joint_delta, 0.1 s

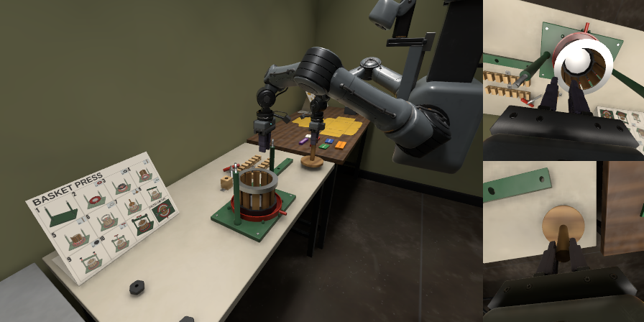R joints 116 42 -125 108 -68 14 -27, 476 -251 154, 0 0 -100, -1 -100 0, 25. L joints 126 29 -124 91 -75 30 146, 539 221 273, 0 0 -100, 0 100 0, 24. Torso joints 348. Base. Camera 94 1040 664, 51 -74 -44, -83 -56 -2

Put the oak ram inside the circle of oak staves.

R531503511506475528500476 L563474463484500565487500 T499 B500500500
